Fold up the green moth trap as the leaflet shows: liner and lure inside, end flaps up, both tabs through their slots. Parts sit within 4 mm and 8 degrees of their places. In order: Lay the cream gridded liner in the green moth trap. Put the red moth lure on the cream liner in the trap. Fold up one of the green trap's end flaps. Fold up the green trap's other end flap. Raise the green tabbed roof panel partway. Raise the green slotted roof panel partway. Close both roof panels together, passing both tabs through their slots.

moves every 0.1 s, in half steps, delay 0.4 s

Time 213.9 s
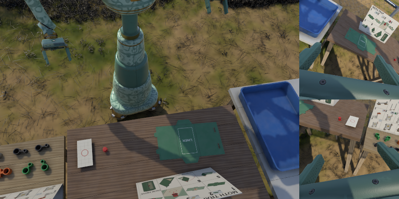C561 R383734436534543417420468450110e361639487 L601686489516545412408476470110e613592544

hold
B501500499
B504500497
B508501493
B512501489
B515501486
B519501483
B523501480
B526501477
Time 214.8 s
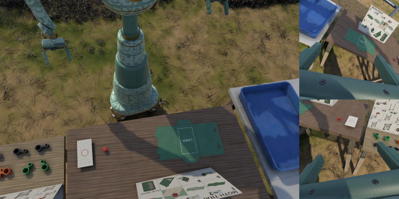C561 R383734435533543416419468451110e361639487 L601686486515545412407476472110e614592541

B528502474
B531502472
B534502470
B536502468
B537502466
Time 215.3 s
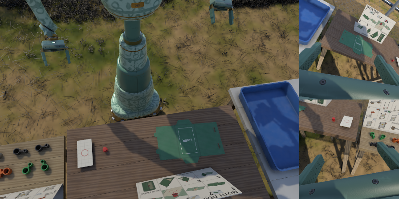C561 R382734431527543414416467457110e364639484 L604686465509545411405476479110e620592521

B539501465
B540501464
B540502464
B541502463
B541502464
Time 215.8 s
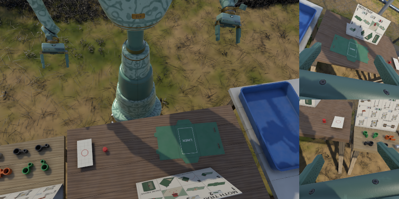C561 R380734426516543411411467468110e368639481 L604686433498545411403476490110e627592488

B540502464
B539502465
B538502466
B536502467
B534501470
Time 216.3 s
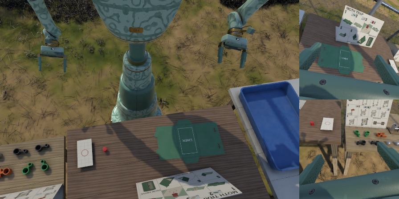C561 R377734419504543410408467480110e372639475 L600686396486545412403476503110e629592447

B532501472
B529502474
B526502476
B523501479
B519501483
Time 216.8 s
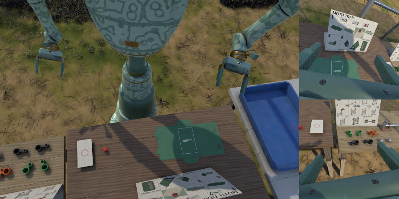C561 R373734413493543410406467492110e376639470 L592686363475545414404476515110e627592410

B516501486
B512501489
B508501492
B504500496
hold
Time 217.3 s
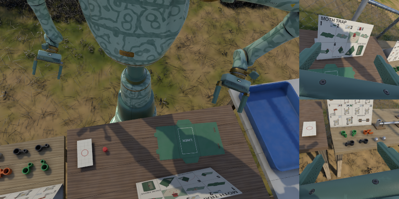C561 R370734410486543411405468499110e378639466 L584686343468545417406476523110e623592385

hold
hold
hold
hold
hold
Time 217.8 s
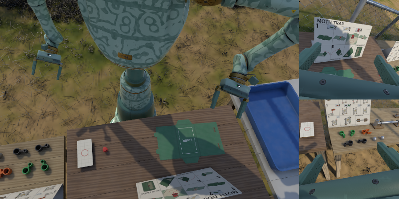C561 R370734410484543411405467501110e378639465 L582686338467545417406476525110e621592378

R500504500 L500504500
R499512502e500512500 L499512502e500512500
R500522500e499522502 L500520500e500522500
R500528500e499530502 L500528500e500528500
R500536500e500536500 L500536500e500536500
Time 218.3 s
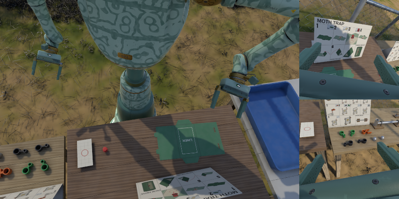C561 R370734410484543411405467501110e378639465 L582686338467545417406476525110e622592378

R500544500e503544499 L500546500e501546503
R500552500e507552497 L500552500e501552506
R499550502e505550496 L502548501e501548503
R500546500e503546499 L500546500e500546500
R500542500e500542500 L500542500e500542500
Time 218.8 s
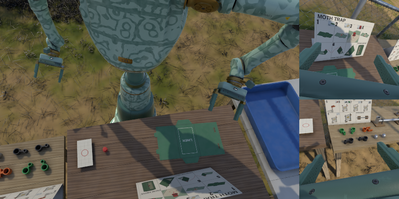C561 R370742410484543411405468501110e379645465 L582694338467545417406476525110e622599378

R500542500e500540500 L500542500e500542500
R500542500e500542500 L500540500e500542500
R500542500e500542500 L500542500e500542500
R500540500e497540501 L500540500e499540497
R500542500e498540499 L500542500e499542497
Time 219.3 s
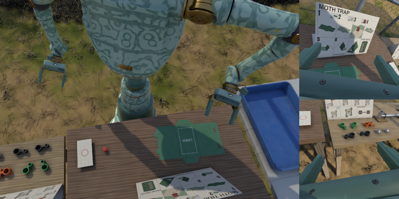C561 R370755410484543411405468501110e380658464 L582707338467545417406476525110e622612379

R500540500e500540500 L500540500e499540497
R500538500e500538500 L500540500e499540497
R499540502e501540498 L500542500e500542500
R500542500e501542498 L500540500e500540500
R502540501e497540501 L500538500e499538497
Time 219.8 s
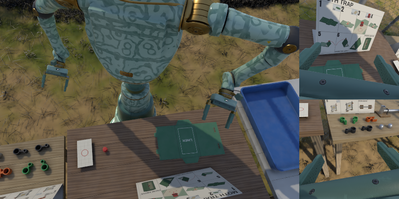C561 R370767410484543411405467501110e380670464 L582719338467545417406476525110e622623378

R500544500e498542499 L500544500e499542497
R500544500e501544498 L500546500e499546497
R500540500e500540500 L500540500e499540494
R500540500e498540499 L500540500e499540497
R500544500e499544497 L498542499e499544497
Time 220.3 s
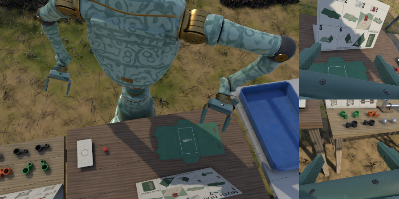C561 R370778410484543411405467501110e380681464 L582730338467545417406476525110e622634378

R500544500e499544497 L500544500e499544494
R500544500e499544497 L502544501e499544494
R500542500e499542497 L500542500e499542494
R500542500e501542498 L500542500e499542494
R500540500e498538499 L500540500e499540494
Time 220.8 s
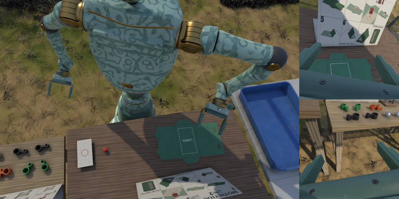C561 R370790410484543411405468501110e380692464 L582741338467545417406476525110e621646377

R500534500e493534500 L500534500e498534492
R498524499e492524502 L498522499e498524489
R500514500e497516501 L500514500
R500506500
hold
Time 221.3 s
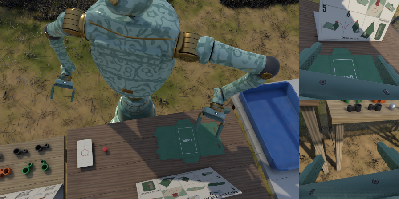C561 R370801410484543411405467501110e380704463 L582753338467545417406476524110e621658376

hold
hold
R505482492
R512458482
R517436470
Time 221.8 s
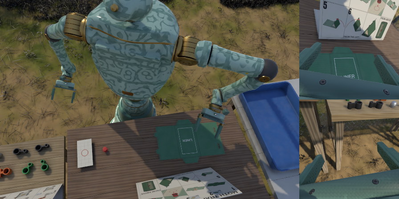C561 R370803410484543411405467501110e378707463 L582755338467545417406476525110e621661374

R522424462
R527418455
R530420450
R532424447
R535430442
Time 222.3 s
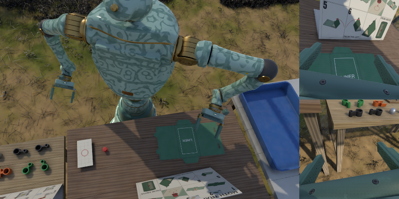C561 R372793405484544411405467501110e374700465 L582755338467545417406476525110e621661374

R536436438
R538440434
R537446436
R535454439
R531462449
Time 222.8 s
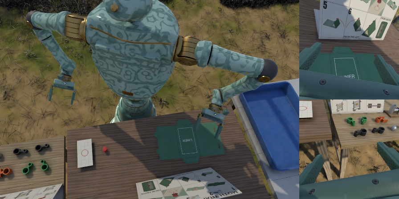C561 R381773391484544412405467501110e365686463 L582755338467545417406476525110e621662374

R525470459
R514484475
hold
hold
R501500503
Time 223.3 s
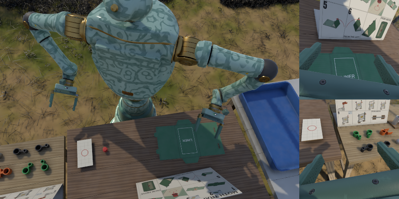C561 R390761375484544411406467501110e362685459 L582755338467545417406476524110e621662374

hold
R501498498499498502500
R506496494498492506500
R514494490498486513500
R521492485499478521500
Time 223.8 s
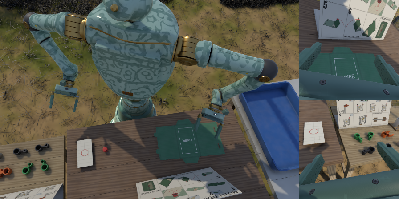C561 R391760373484543411405467501110e363686459 L582755338467545417406476525110e621661374

R530490479498470529500
R537488476495464537500
R544486473492460545500e506516502
R549482472488454554500e509518504
R556480472486448562500e509518501
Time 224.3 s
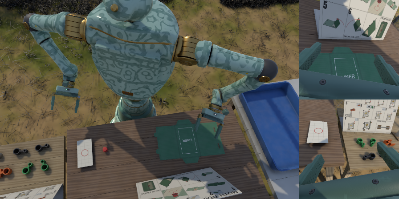C561 R395758370491541409411456490110e362687458 L582755338467545417406476525110e621661374

R562482474483444570500e507520497
R566484476477440578500e507522493
R567484477472438587500e507522493
R568486480466436592500e509524489
R568492484461434596500
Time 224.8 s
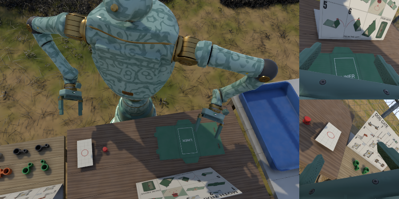C561 R408754363512533406453419466110e364691458 L582755338467545417406476525110e621661374

R564496487455434602500
R558502488450434606500e508528484
R553508489446432608500e509528479
R544514491445432610500e508528477
R534520489442434610500e509526475
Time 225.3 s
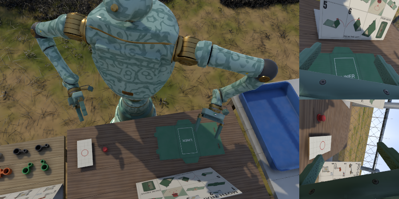C561 R426751358541528413547412494110e367698456 L582755338467545417406476525110e621661374

R525522488439432608500e509526475
R514524485439430608500e510526473
R503526481440432607500e510526473
R494526477444434604500e513526473
R486524474449436600500e513524473
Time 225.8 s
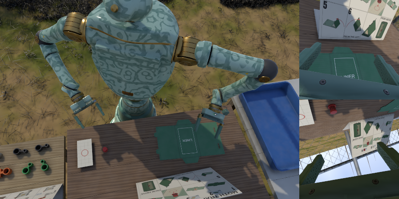C561 R438755354558539428577503564110e370706451 L582755338467545417406476524110e621661374

R478520471452438595500e511522472
R470516469456440593500e511520472
R469512468462444587500e510520473
R466506468468446582500e510516473
R463502469474452576500e511514476
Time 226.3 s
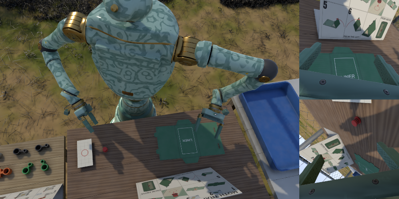C561 R437762348551560438485577562110e373713444 L582755338467545417406476524110e621661374

R462498470477458568500e510512478
R467496474482462560500e509512479
R470494476487468553500e508510481
R474492478489474546500e506508483
R479492484493480536500e506506487
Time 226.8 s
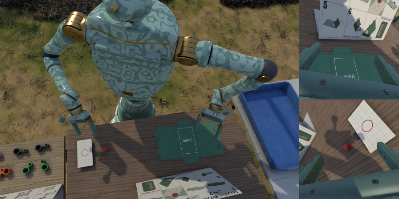C561 R428764339530573439413547513110e376717437 L582755338467545417406476524110e621661374

R483494489495486526500e504504491
R488496492496490517500e502504494
R493498496499496509500e501502498
Re501500498
R500498500500500500500
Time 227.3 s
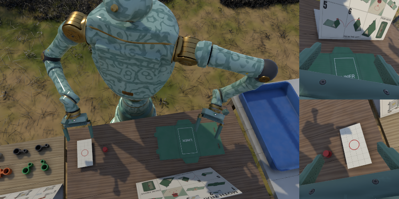C561 R421762334514576437401506485110e377720432 L582755338467545417406476524110e621662374

hold
hold
R501504498 L477502499501508496494
R502508497 L451508499503516492487
R502514494 L422512495504520491500
R501518491500500500497 L401514495505520489494
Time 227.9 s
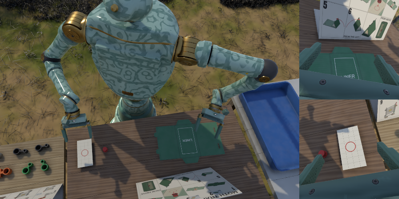C561 R419762333512576437402500482110e377720431 L582755338467545417406476525110e621662374

R502518489 L389516494505520489500
R502518489 L387516493505520489494
R502518489 L387516493507522490500
R503518488 L387516493505522492493
R502518489 L388516496504520491500
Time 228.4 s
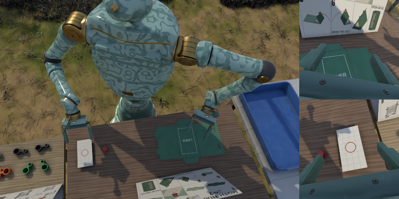C561 R420765332512576437402500482107e379721430 L567758337460550423408482536091e621666376

R501516491 L388516496504520491494
R500512493 L386516495507522490500
R502508494 L387516493505522489494
L386514495504522491500
L391516496505520489494
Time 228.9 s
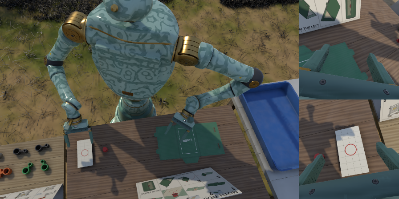C561 R420770328512576437402500482107e381723427 L537762335452556433415489552078e618685380

L391516496505520489500e426566445
L391516496505522489493
L392516494505522489500
L391516496505520489496
L391514496504520491500
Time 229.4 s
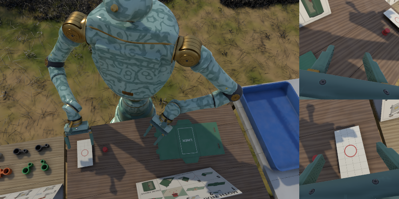C561 R421772327512576437402500482107e382724426 L507767334446564445425494566060e604708374

L393514495504520491500
L402514496505520489500
R500500500 L412512495504518491500
L430508497504514493500
L449506498503510495500
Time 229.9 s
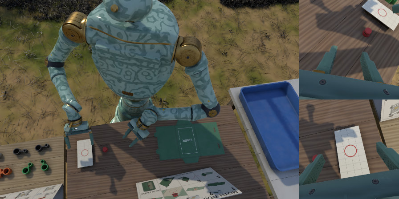C561 R421772327511576437402500482107e382724426 L477771332443571458439499579049e579721359

L472502499
L493500500500502500500
hold
L502500501
R500502500 L498502499500500500497
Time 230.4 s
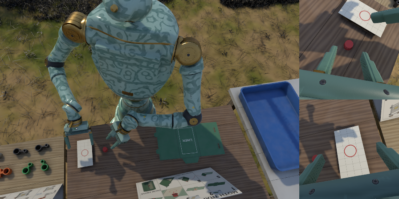C561 R420772327512576437402500482107e382724426 L455775331444577469452500587049e558723349

R503514492 L492514495
R506530483e519514489 L483526489
R508544477501500498500e525518483 L478538486
R508550477e525516480 L475546484
R506548483e521512483 L478546486
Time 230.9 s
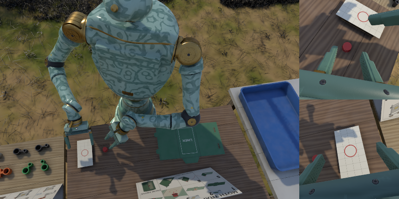C561 R420772327512576437402500482107e382724426 L454775331444577469452500588046e557722349

R503542488e517510489 L483538489500500500497
R502532497 L489528495
R502520501 L494518498
R500510500 L498508499
L500502500
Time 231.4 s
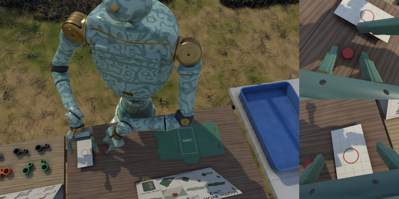C561 R422782322512577437402501482107e387728422 L448784328444577469452500588046e549724350

L500500500
hold
hold
hold
R499500502500500500471 L500500500500500500477
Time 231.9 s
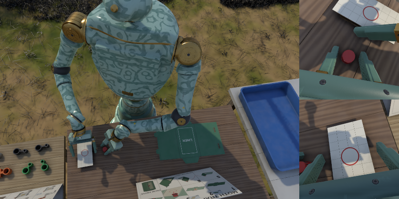C561 R422789321512577437402501482107e389729420 L446790327444577469452500588043e546725350

hold
hold
hold
R500492500500502500500 L503490499500498500500
R500480500500506500500 L506472499500496500500
R512468500500514500500 L522460488500490500500
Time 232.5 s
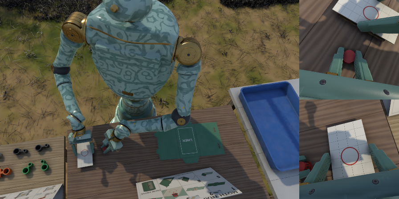C561 R422789321512577437402501482079e389729421 L446790327444577469452500588022e546725350

R528460501500524500500 L550454471500482500500e548498503
R542462501500530500500 L572462459500476500500
R551470502499534502500e596536510 L584476452500474500500
R556480503499534502500e608534506 L588486450499476502500
R558486502500534500500 L588490450499476502500
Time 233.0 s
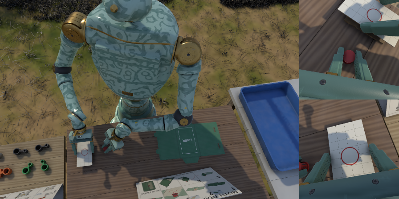C561 R424784321508577436401501489080e391730422 L450784325446577466448500585022e548724350

R558490502500534500500 L586490453500474500500
R553492503500534500500 L579490456500474500500
R544494505499532502500 L565494463498478499500
R536494504499528502500 L550494471498480499500
R522496503500518500500e538498489 L534496481500486500500
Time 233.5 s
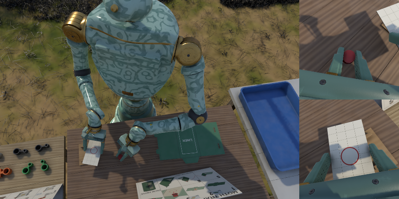C561 R436778321490576436401501516080e415738423 L470779313453576456431500573022e565722351

R509498501500508500500
L501500498501498498500
hold
hold
hold
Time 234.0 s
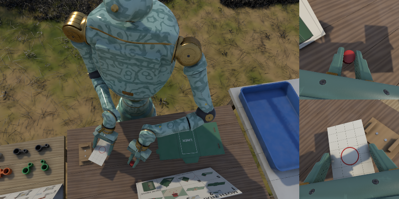C561 R447776322473576441409500542080e435739421 L487777303462576448418500558022e575719353

Re489500495
Re473500487
Re466500483
hold
hold
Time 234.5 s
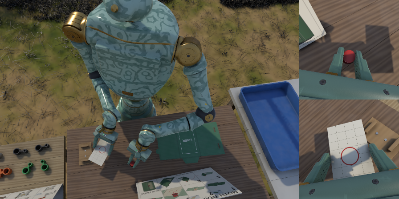C561 R447776322472576441409500542080e435739421 L486777303463577448418500557022e574719353

hold
hold
B499502502
B496506507
B493512514
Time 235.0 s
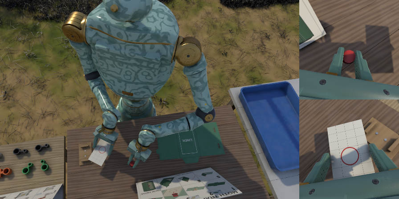C561 R447776322472576441409500542080e430739419 L486777303463577448418500557022e574719353

B490517520
L503498502 B488521526
B485525531
B482530536
B480533540
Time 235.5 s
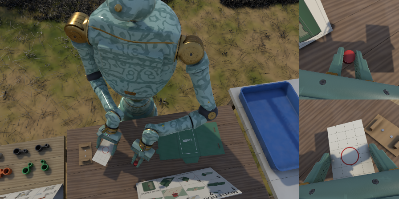C561 R453776322474576441408500540080e433739418 L493777304465577447416500555022e578719355

B478535543
B477537546
B476538547
B476539548
B476539548
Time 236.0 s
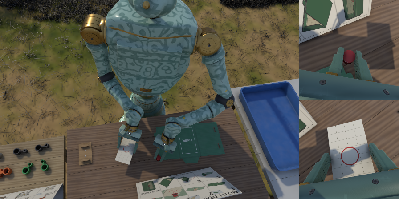C561 R484776324482576438404500528080e449739417 L525777312472577442410500544022e601719372

B477539547
B477537545
B479535542
B480532539
B483528535
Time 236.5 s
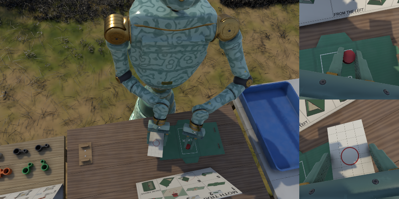C561 R524776333493576436400500510080e473739418 L567777329483577438404500527022e631719401

B485525530
B488521525
B491516519
B494511513
B497505506
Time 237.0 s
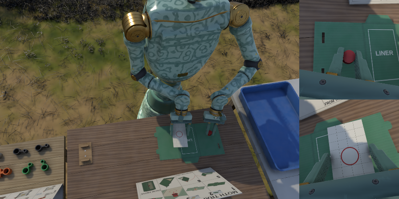C561 R555776346503576435400500495080e493739423 L599777348492577436401500513022e652719430

hold
hold
hold
hold
hold
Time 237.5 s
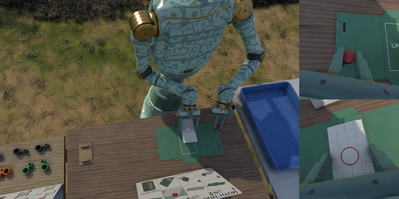C561 R566776352506576435400500490080e501739426 L609777356495577436400500507022e659719443

hold
R499502497
R502512487
R506524473
R508536462
